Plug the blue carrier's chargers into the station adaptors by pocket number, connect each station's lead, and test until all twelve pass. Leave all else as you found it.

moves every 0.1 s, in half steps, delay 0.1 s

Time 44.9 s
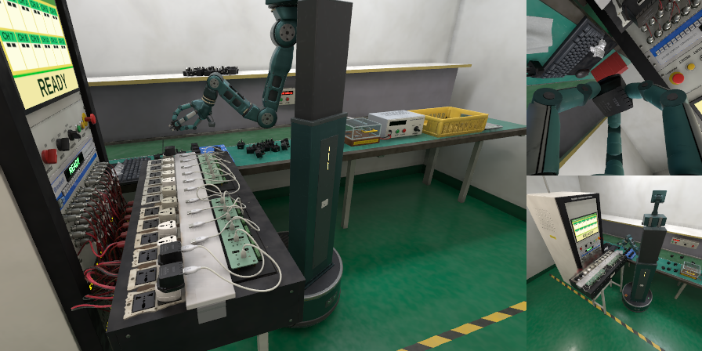C524 R406572545420550467475423442036t500471651i521512651m477513652e498569562

R513510397561420495500i470482481m533476476
R514512403563422491500i470482481m533476476
R517514408565422487500i470482481m533476476
R519516414565424482500i470482481m533476476
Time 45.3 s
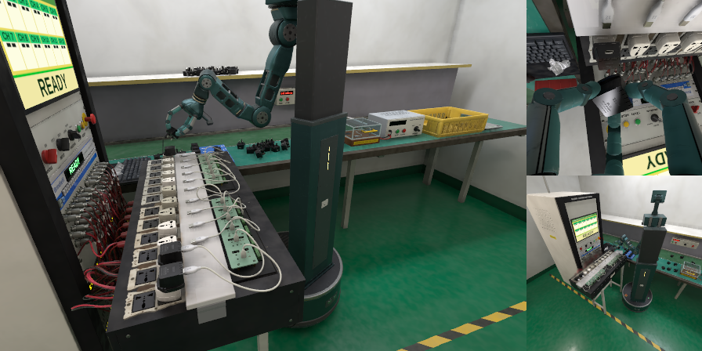C524 R409575523447573456517458411036t500471651i521512651m478513652e490565552

R519514422567428479500t500529485i471482481m533476475
R519512429565434475500i471482481m533476475
R516508440559442474500i471482481m533476475
R513504454550454478500i471482481m533476475
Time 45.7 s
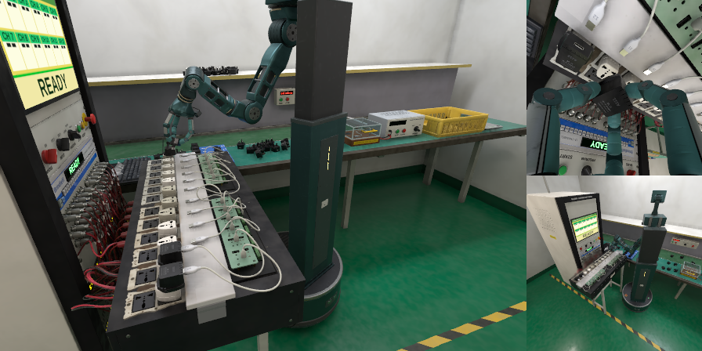C524 R414579507480596478558494419036t500472651i521512651m477513652e481556536

R509502470534468483500i471482481m533476475
R506500484520482490500i471482481m533476475
Rm533475475
Rm533475475
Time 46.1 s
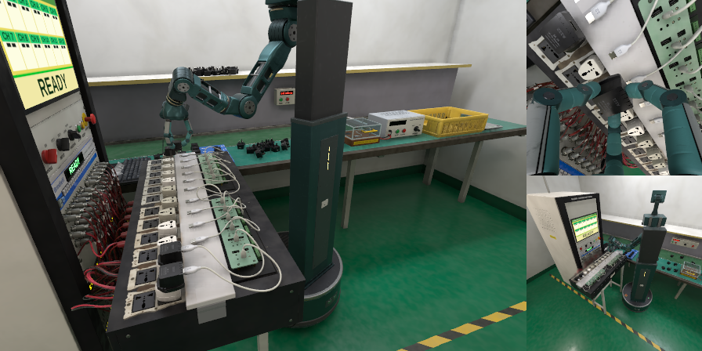C524 R416580502493600498574504433036t500472651i521512651m477513652e478551530

Ri471482482m533475475
Ri471483482m533475475
R497502502m533475475
R488506508m533475475
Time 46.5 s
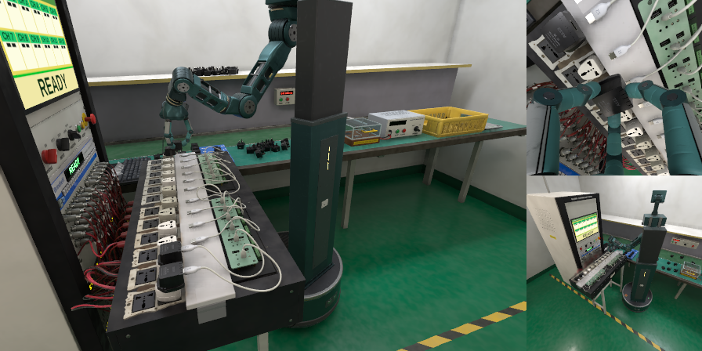C524 R416580502493600498574504432036t500472651i521512651m477513652e478551530

R478510514m533475475
R468514520501498502500m533475475
R465518523i472483482m533475475
R468520520i472483482m533475475
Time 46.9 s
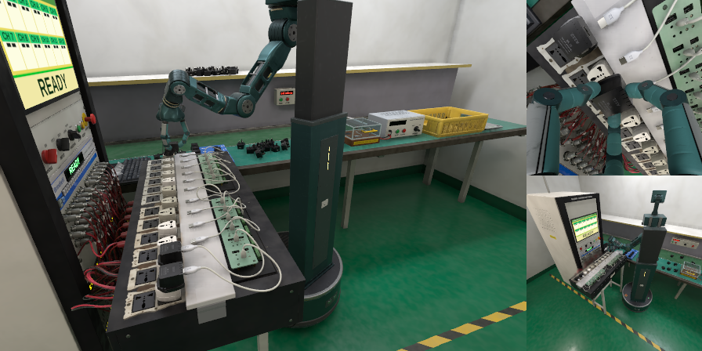C524 R410583506493600498574504433036t500472651i521512651m477513652e476551532

R478516514i472483482m533475475
R492512505t499530485m533475475
R498508501m533475475
Ri472483483m533475475
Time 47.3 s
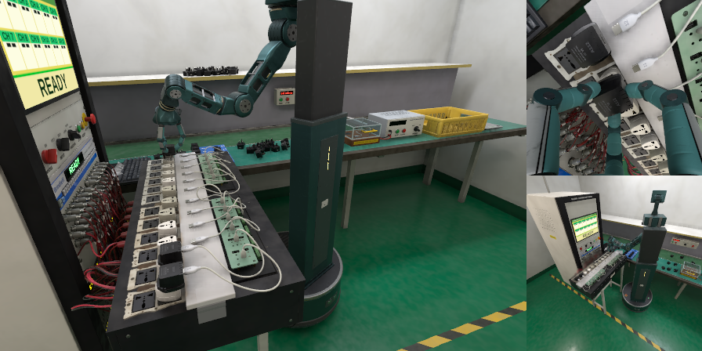C524 R407586508493600498574504433036t500472651i521512651m477513652e475551533

Ri472483483m533475475
Rm533475474
Rm533475474
R501500502t499530484m533474474
R501502502502498499500t499530484m533474474
R501506502i472483483m533474475
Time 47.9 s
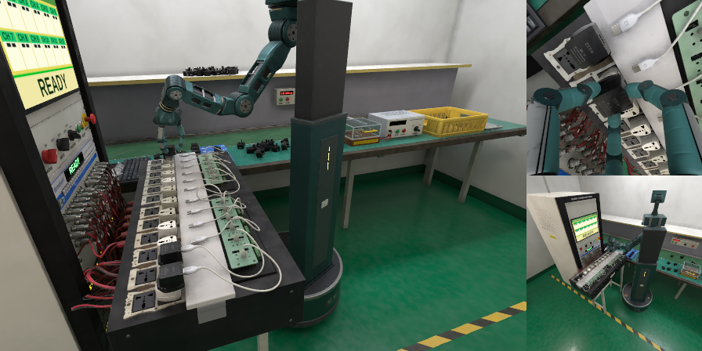C524 R407586508493600499574505433036t500472651i521512651m477513652e475551533

R500510500t499530484i472483483m533474474
R500512500t499530484i472483483m533474474
R500510500t499530484i472483483m533474474
R501508502t499530484i473483483m533474474
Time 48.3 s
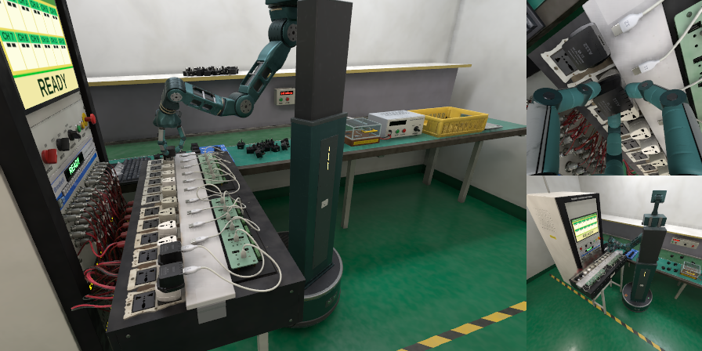C524 R407588508493600499575505434036t500472651i521512651m477513652e475551533

Rt499529485i473483483m533474474
Rt499529485i473483483m533474474
Ri473483483m533474474
Rt499530484i473483483m533474474
R500504500t499530484m533474474
R500510500m533474474
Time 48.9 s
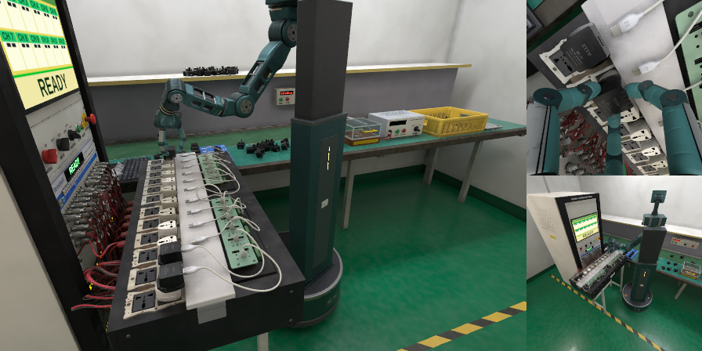C524 R407589508493600499575505434036t500472651i521512651m477513652e476551534

R500516500t499529485m533474474
R500520500t499528486i473484484m533474475
R500524500t499528486i473484484m532474476
R500528500t499528486i473484484m532474476
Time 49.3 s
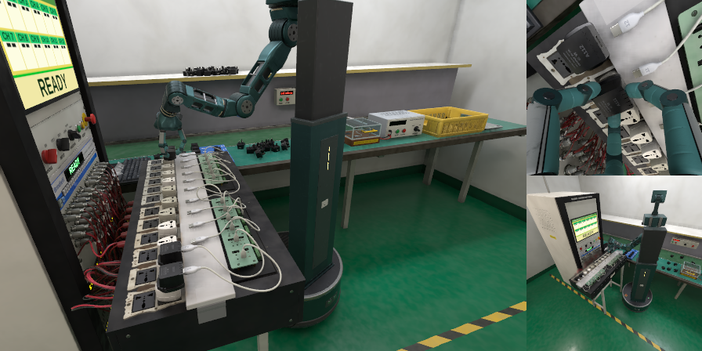C524 R407591508492600499575505434036t500472651i521512651m477513652e476552534

R500530500t499529485i473484484m532474475
R500528500t499529485i473484484m532474475
Rt499529485m532474475
R500516500t500528487i468481478m535480477
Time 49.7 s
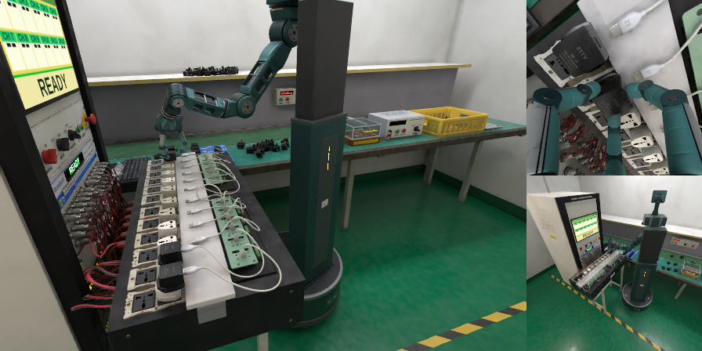C524 R407592508492600499574505433036t500472651i521512651m478513651e476552534

R501508502
R501500502
R500498500
hold
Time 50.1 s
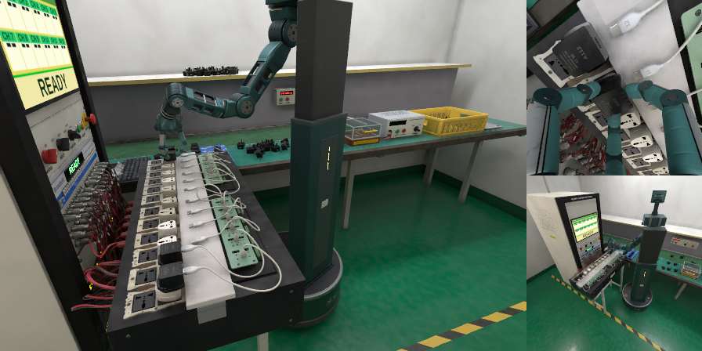C524 R407592508493600499575505434036t500471651i521512651m478513652e476552534

R501498502
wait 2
Rt500515494i483490491m519489490
Rt500499500i499500500m501500500
Ri501500500m499500500
Rt500499500i501501500m499500500
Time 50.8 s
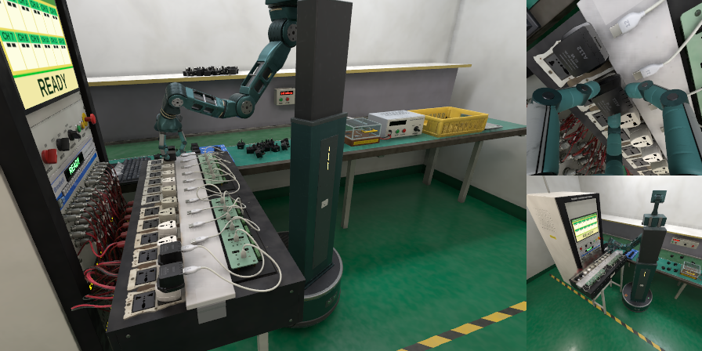C524 R407592508493600499575505434040t500469652i522513651m475514652e476552534

Rt500499500i501501500m499500500
Rt500498500i502501500m499501500
Rt500497500i502501500m498501500
hold
Rt500501500
Rt500501500i503502500m498501500
Ri504502501m498501500
Rt500499501i504502501m498501500
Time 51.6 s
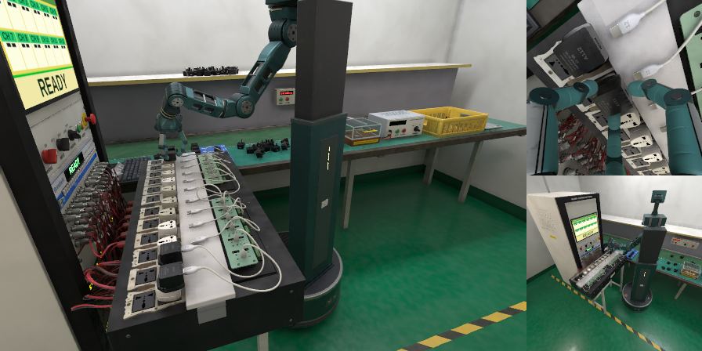C524 R407592508493600499575505434047t500467652i526515652m472516653e476552534

Ri503502501
hold
Rt500499500
R500498500t500495500i504503500m496502500
R500492500
R500484500
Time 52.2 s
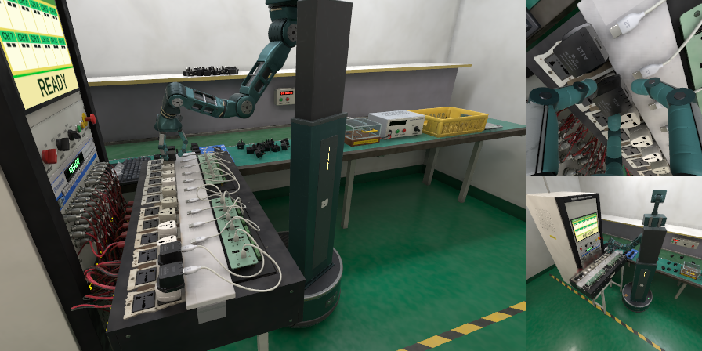C524 R407592508493600499575505434054t500464653i531518653m469518653e476552534

R500472500
R502464506492506503500
R501460513480516510500
R502466529466532517500
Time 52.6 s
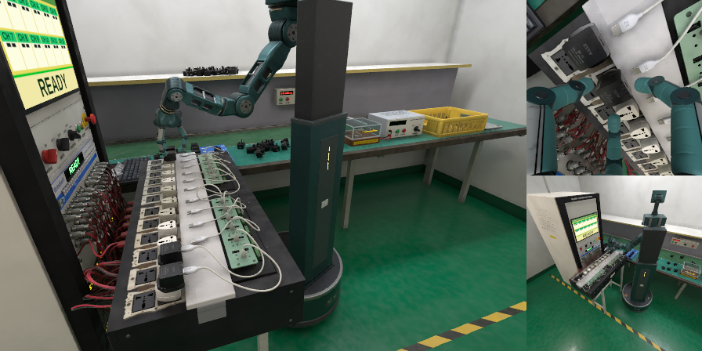C524 R407585509491599495572503431060t500461653i533519653m467519653e476553535

R504476543450548522500
R502482556440560524500
R500484564434568523500
R500484571432572520500
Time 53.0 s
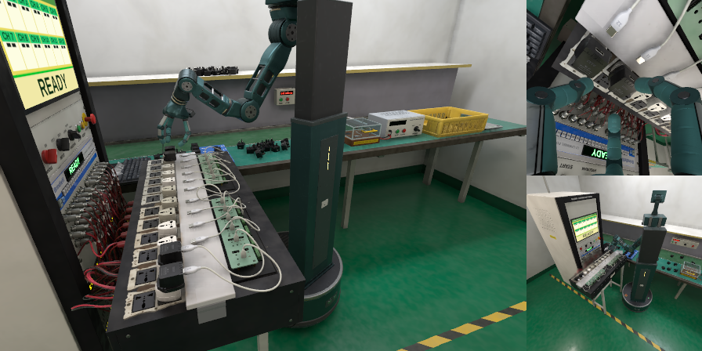C524 R407580517467588467543483412060t500461653i533519653m467519653e484562548

R501482575434574516500
R502482582435578513500
R502482589435580510500
R504484595436580508500
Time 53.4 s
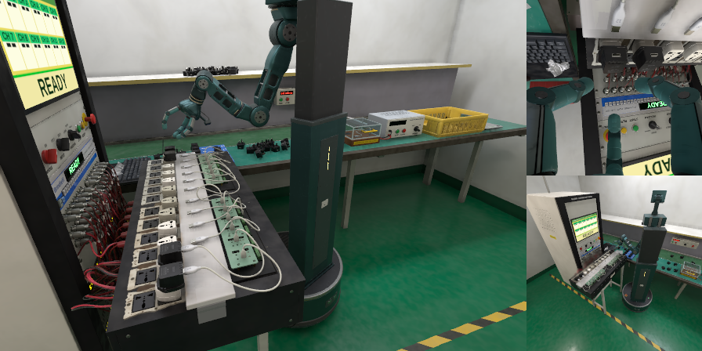C524 R406575534435563457498442419060t500461653i533519653m467519653e496568560

R506488598438580504500
R511494602439582501500
R513498606441582500500
R517504605441584500500
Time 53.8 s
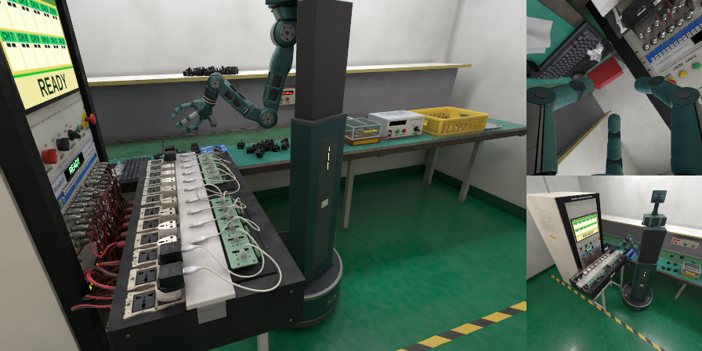C524 R408572556413545479464413465060t500461653i533519653m467519653e505571566

R522510605440584498500
R528514603440584495500
R532518598440582495500
R536524593442582494500
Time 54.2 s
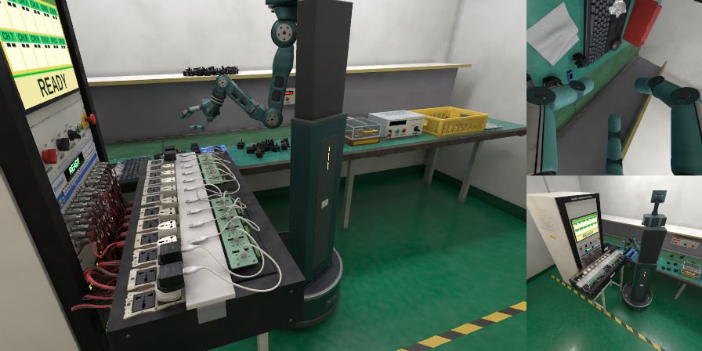C524 R413575579412545514461413530060t500461653i533519653m467519653e510572568

R539532587441582493500
R539540580439582489500
R540548570438582485500
R539556561438578480500
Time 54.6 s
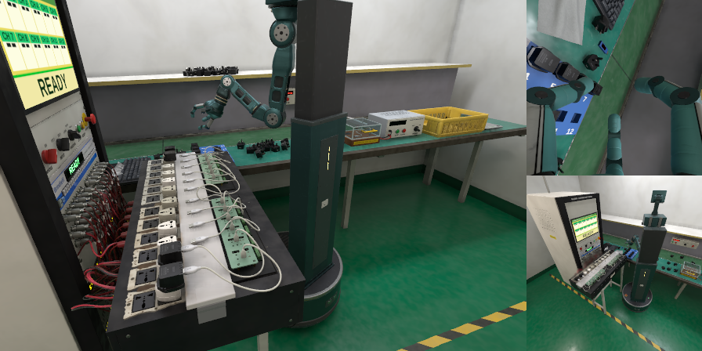C524 R421582597432562539490440580060t500461653i533519653m467519653e511572571

R536564553436576477500
R532570543435574473500
R531574534435572465500
R527574528438566462500
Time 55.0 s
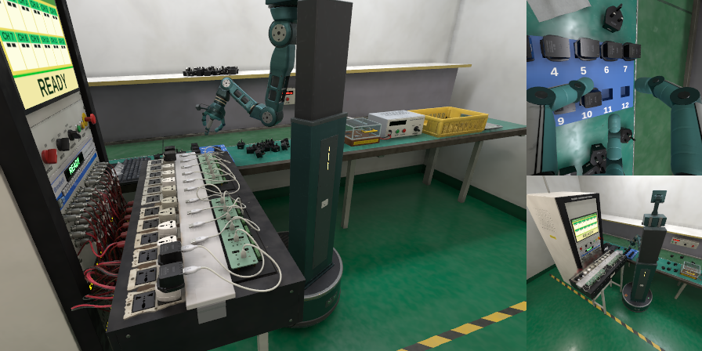C524 R430597607467589531533480592060t500461653i533519653m467519653e505570577

R520568520440558462500
R514554515452544469500
R510538508466528477500
R507520503481516486500
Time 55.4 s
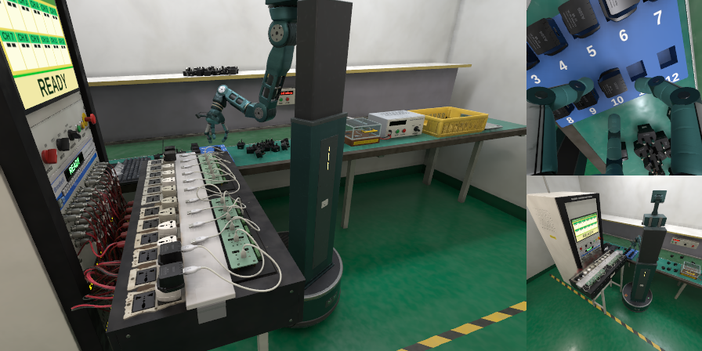C524 R435611610498600499564502577060t500461653i533519653m467519653e498567585

R503508501
hold
hold
hold
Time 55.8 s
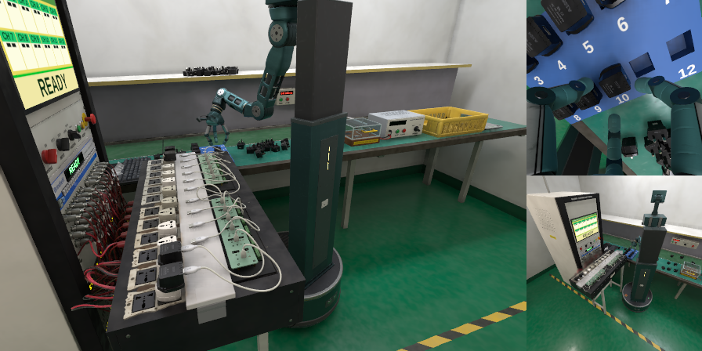C524 R436613610502600493568504574060t500461653i533519653m467519653e497567586

R500508500
R500516500
R500526500
R499532498
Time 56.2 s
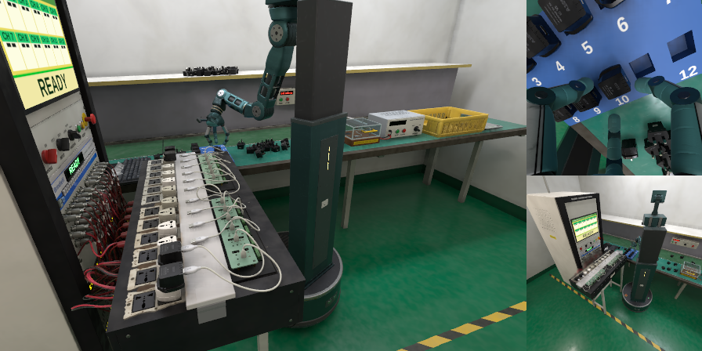C524 R435615610502600494567504574060t500461653i533519653m467519653e497567586

R499532498
R500526500
R501520502500500500500
R501514502
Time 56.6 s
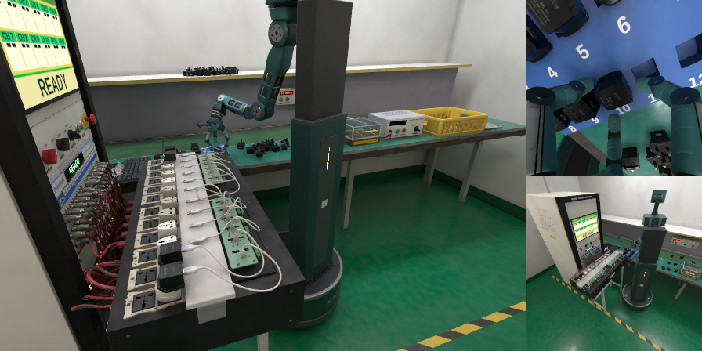C524 R435621610502600494567504574060t500461653i533519653m467519653e498567586

hold
hold
hold
Rt500506500i496497500m505497500
hold
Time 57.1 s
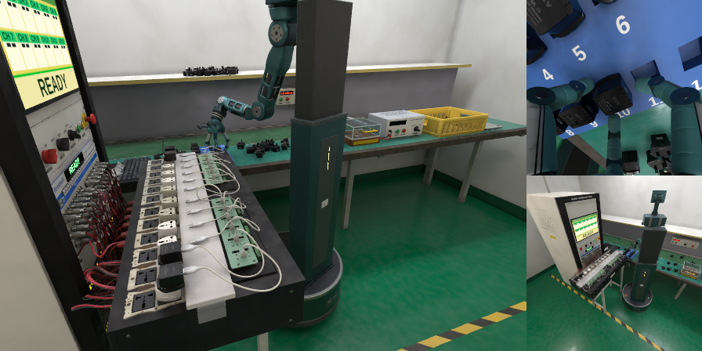C524 R435622611502600494567504574058t500462653i533519653m468519653e498567586

hold
Rt500506500i496497500m505497500
Rt500506500i496497500m505497500
Rt500506500i496497500
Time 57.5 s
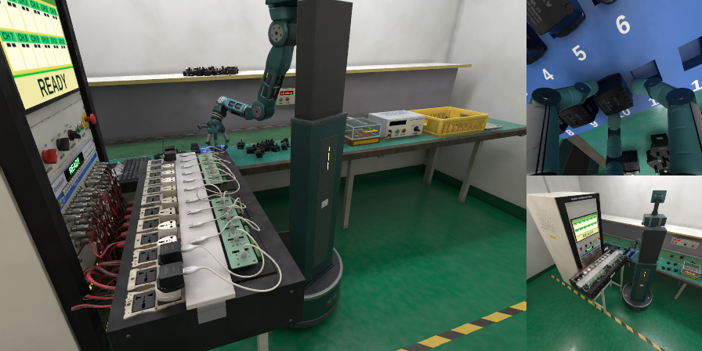C524 R435622610502600494567504574044t500470653i527516653m474515653e498567586

Rt500501500i496497500m501500500
Ri496497500
Ri496497500
Rt500513495i488493494m515491493
Rt500523491i478487488m526485487
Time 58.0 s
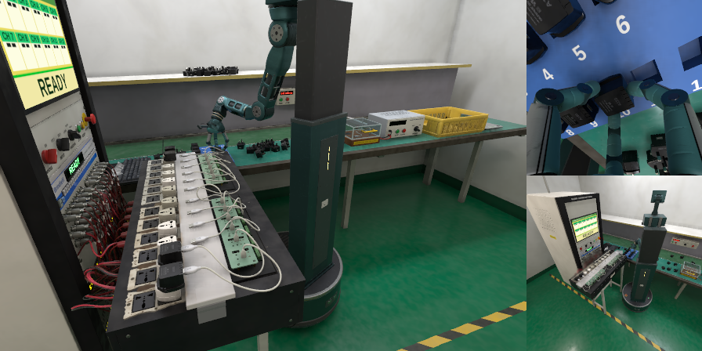C524 R435622611502600494567504574041t500470653i523513653m474515653e498567586

Rt500524490i476486486m528483485
Ri478487487
Rt500522490
Ri479488488m527484485
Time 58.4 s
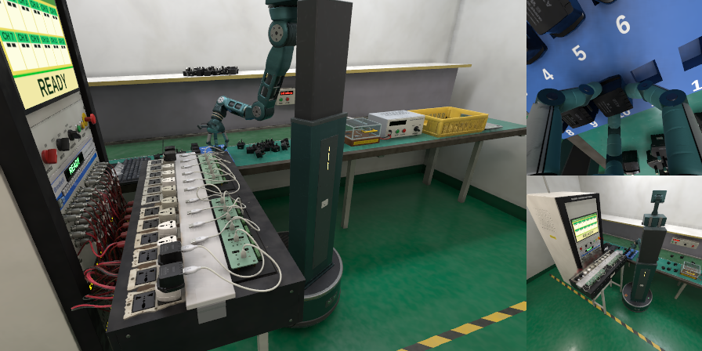C524 R435622610502600494567504574036t500473652i521512651m476514652e498567586

Rm527484485
hold
R500498500
R499494498m526483485
R499486498m526483485
R500476500m526483485
R500464500m526483485
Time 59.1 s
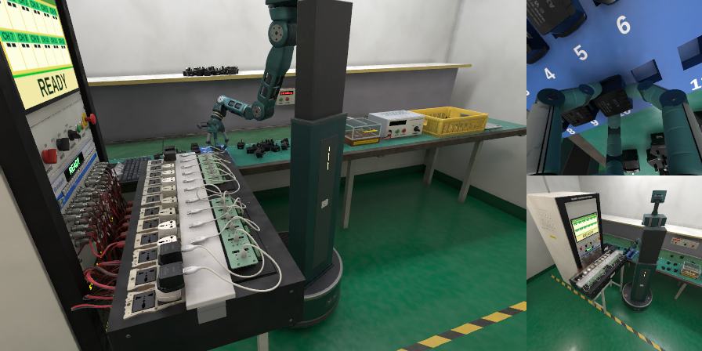C524 R435620610502600494567503574036t500473652i521512651m476514652e497567586

R500452500503498501500m526483485
R498440497509492506500m526483485
R492430491521482515500m526482486
R486426483536468527500m526482486
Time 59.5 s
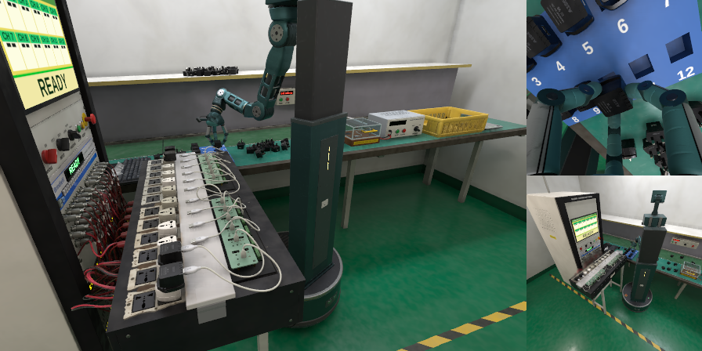C524 R435609610498600499564502577036t500473652i521512651m476514652e498567584

R482426476550454534500t500525488i476486486m529480482
R475426468560442538500t500528486i473484483m532478479
R471428462563434536500t500527487i474485484m531479480
R467434455565430532500t500528486i473484483m532478479
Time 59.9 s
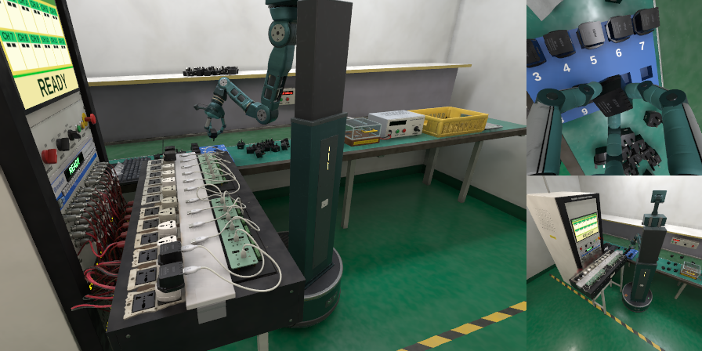C524 R429593605468590530535482592035t500473652i520512651m476514652e505570575

R463440445562426527500t500530484i470483480m535477476
R461446435562424522500m535476476
R461454428561422518500m534476476
R462464418561420513500m534476475
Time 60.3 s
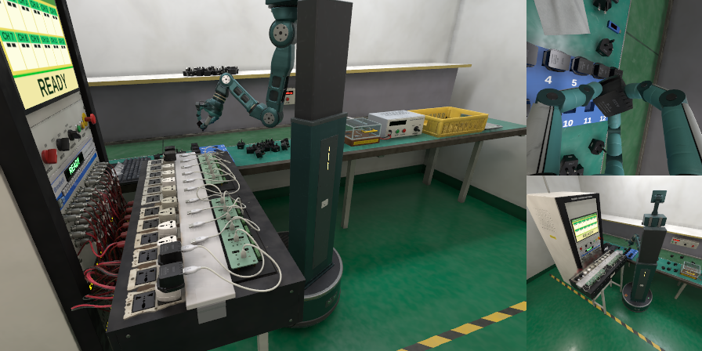C524 R421580593433564539493442581035t500474652i520512651m476514652e510572570

R462470408559418510500m534476475
R464478399559418510500m534476475
R468484395559418507500m534476475
R477488389558418506500t499530484m534476475
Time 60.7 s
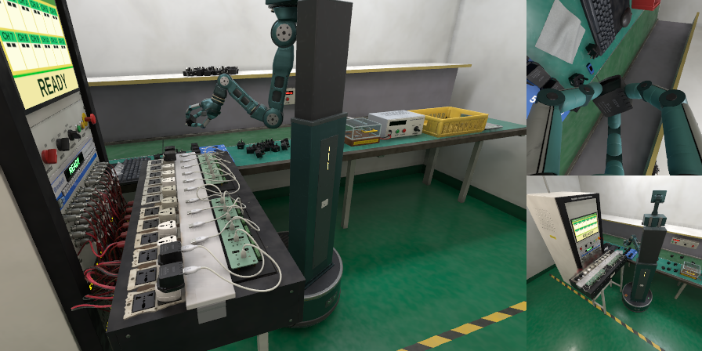C524 R412574573412545516462414534035t500474652i520512651m476514652e509572567

R483490385557416504500t499530484m534476476
R489494382557416504500t499530484i471483481m534476475
R493498381559418503500t499530484m534475475
R500500381559418503500t499530484m534475475
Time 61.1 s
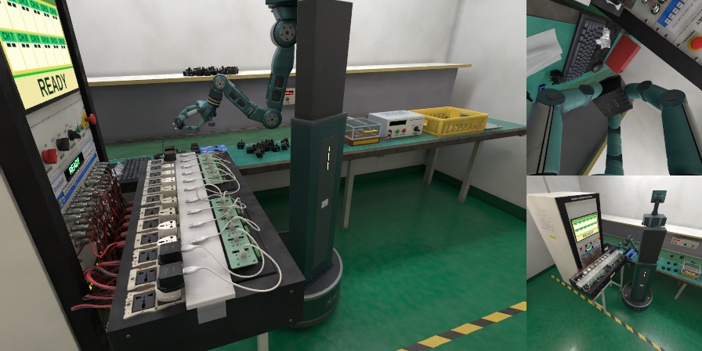C524 R409572547412543479464412471035t500474652i520512651m476514652e504571563

R506504380560418502500t499530484m534475475
R511506384562418501500t499530484m534475475
R515510386563420498500t499528486i474485484m531477478
R519512393564422492500t499523490i481489490m525480484
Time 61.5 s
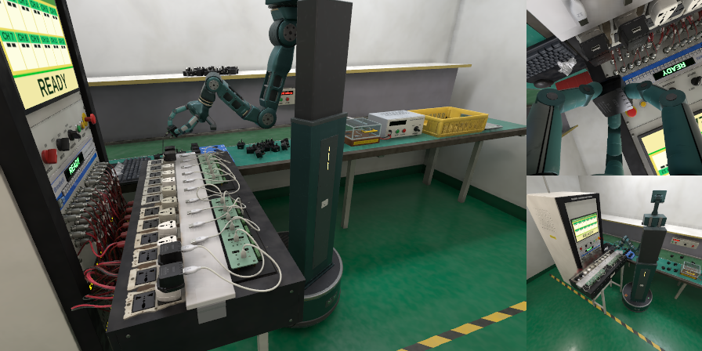C524 R411573521433558455497437423035t500474652i520512651m476514652e496568554

R522514396565422490500t499524489i479488489m527479483
R523514402567424486500t499523489i481489490m525479484
R525514408569428482500t499523489m525479484
R524510418569436478500t499524489i479488489m527478483
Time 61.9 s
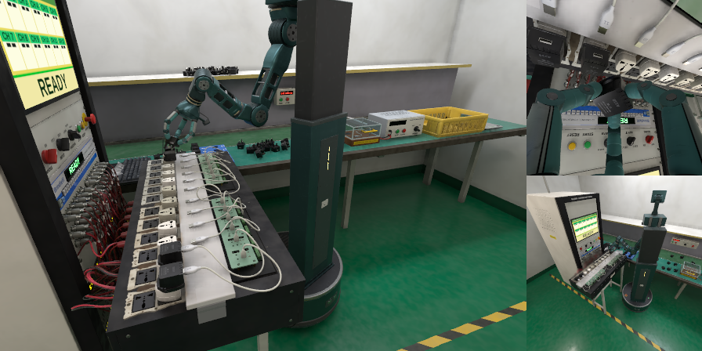C524 R416577500465585461542477412035t500473652i520512651m476514652e486560538

R522508431562444475500t499527486i476486486m530477479
R517504449552456477500t499530484i473485483m533475476
R512502466537470484500t499531483i471484481m534474474
R506500484521484492500t499531483i472484482m534474474
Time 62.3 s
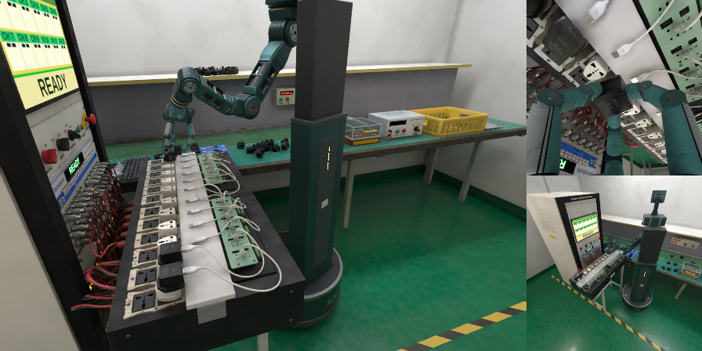C524 R421579487490599493571501429035t500474652i520512651m476514652e480548522

R504500495t499526488i478488488m529477481
Rt499523490i482490491m525479484
R500500500t499523490m525478484
Rt499523489i482490491m525478483
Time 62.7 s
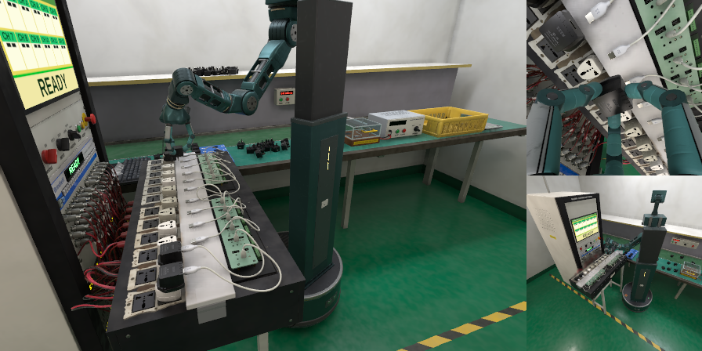C524 R421579486493600498574504433035t500473652i520512651m476514652e480547521

R495502503500500500500t499523489m525478483
R488504508t499523489m525478483
R476508515t499523489i482490491m525478483
R467512523500498500500t499523489i482490491m525478483
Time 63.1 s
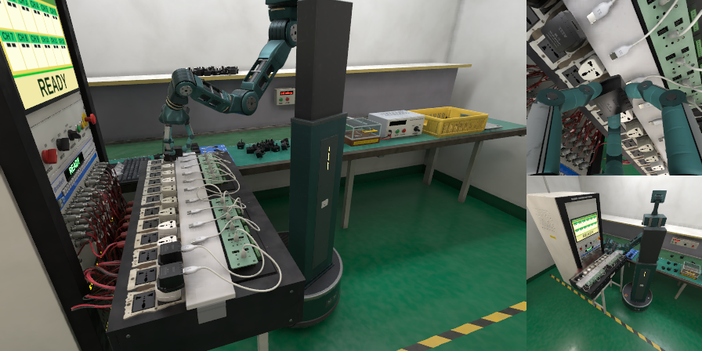C524 R420580487493600498574504433036t500473652i520512651m476514652e479546522

R464516525501498502500t499524489i482490491m525478483
R469518522501498502500t499524489m525478483
R478516514t499524489m525478483
R490514506t499524489i483490491m526478483
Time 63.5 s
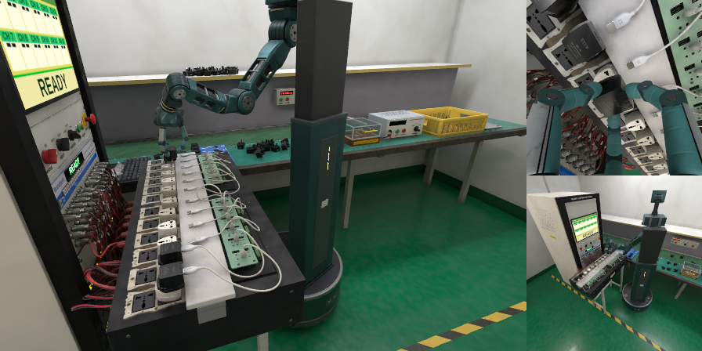C524 R413584492493600498575504434036t500473652i521512651m476514652e476546524

Rt499524489m526478483
R501502502t499524489m526477483
Rt499524489m526477483
R500500500t499524489m526477483
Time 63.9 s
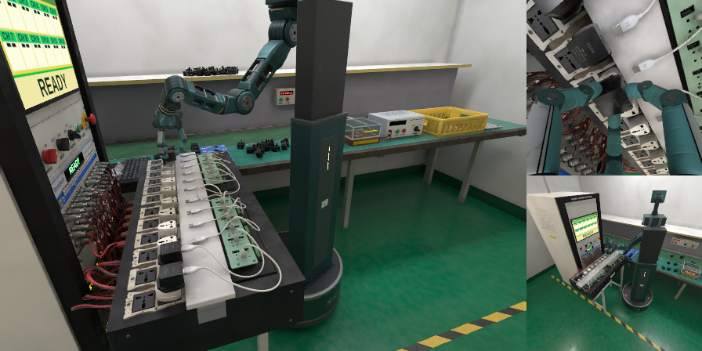C524 R412585492492600498575505434036t500473652i521512651m476514652e476547525

Rt499524489i483491492m526477483
Rt499524489m526477483
Rt499524489m526477483
R501502502t499524489m526477483
R501504502t499524489m526477483
R501506502t499524489m526477483
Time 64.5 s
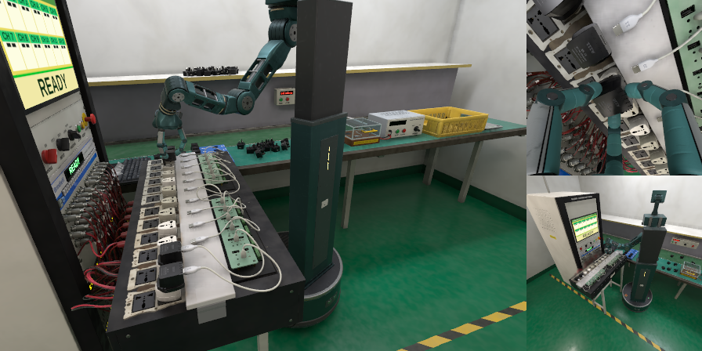C524 R412586492492600498575505434036t500473652i521512651m476514652e476547525

R502508499t499524489m526477483
R502510499t499524488i484491492m526477482
R500510500t499524488m526477482
R500510500t499524488m526476482
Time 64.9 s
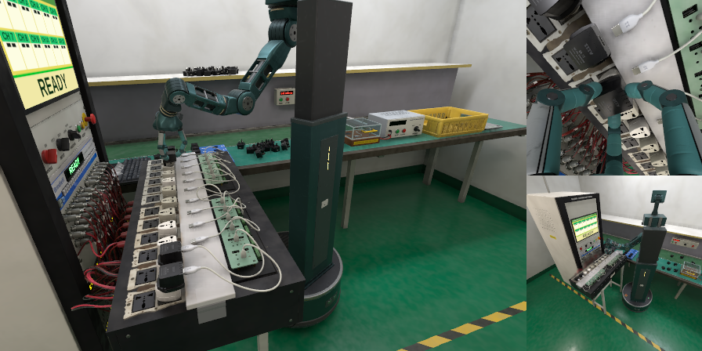C524 R412587492492600498575505434036t500473652i521512651m476514652e477547525

Rt499524489m526476482
Rt499524489i484491492m526476482
R500502500t499524489m526476482
Rt499525487i482490491m527475480
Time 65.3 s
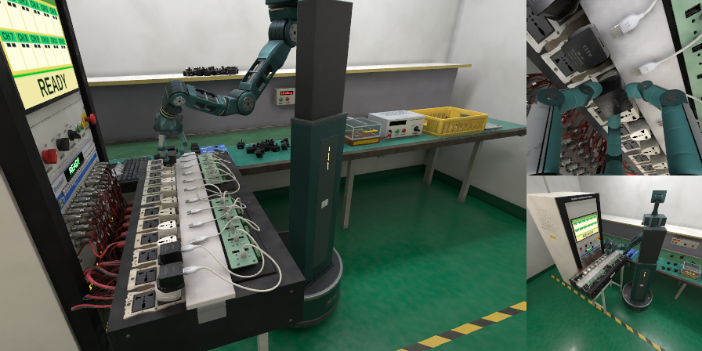C524 R412588492492600498575505434036t500473652i521512651m476514652e477547525

Rt499524488i484491492m526476482
R500504500t499528485i479488488m531474477
R500510500t499524489i484492493m526476482
R500516500t499525487i483491491m528475480
R503520501t499528486i479489489m531474477
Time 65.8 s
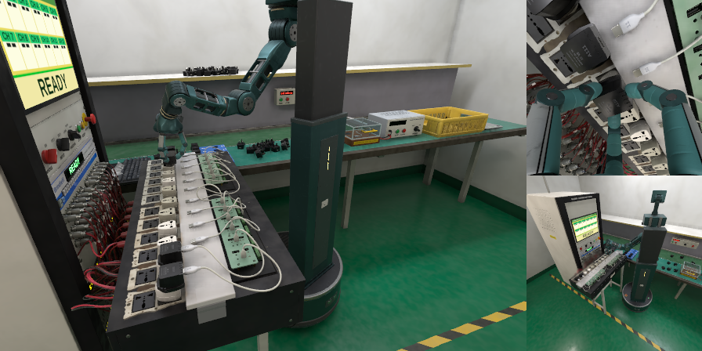C524 R412589492492600498575505434035t500474652i521512651m476514652e477548525

R500524500502500499500t499531483i476487486m534472473
R500530500t499530485i475486485m534472473
R500530500t499530484i475486485m532473475
R500528500t500529485i469482478m535480477
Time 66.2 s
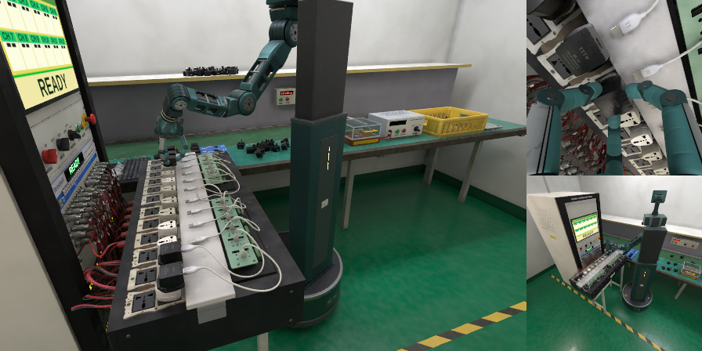C524 R412592492491600498575506434035t500474652i520512651m476514652e477548525

R500520500
R500514500
R500508500
R500500500
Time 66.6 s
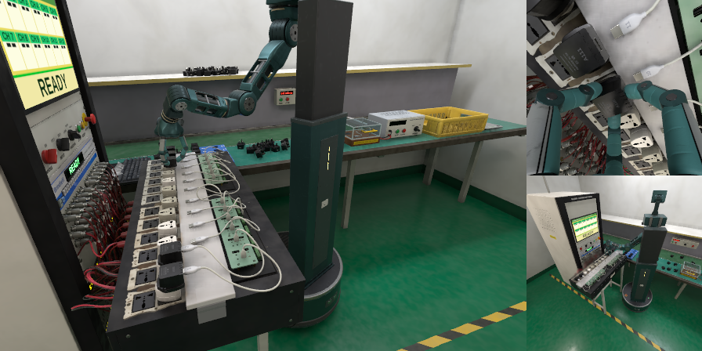C524 R412592493491600498575505434035t500474652i520511650m476514652e477548526

R500498500
R500496500
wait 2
Rt500516494i483490491m520489491
Rt500499500i499500500m501500500
Ri501500500m499500500
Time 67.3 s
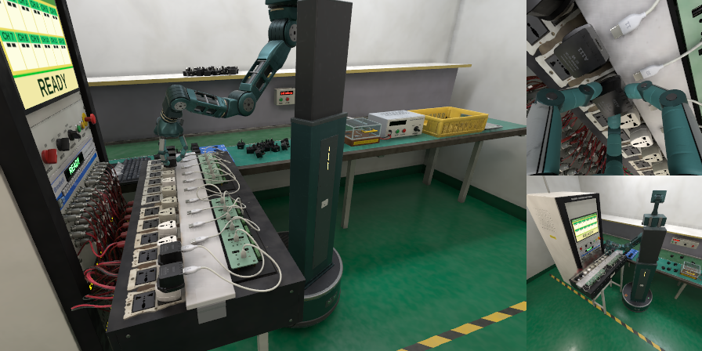C524 R412592493492600499575505434036t500473652i520512651m475514652e477548526

Rt500499500i501501500m499500500
R500500500t500499499i501501499m499500499
Rt500498499i502501499m499501499
Rt500495500i506504500m496502500
Rt500495500i506504501
Rt500497501
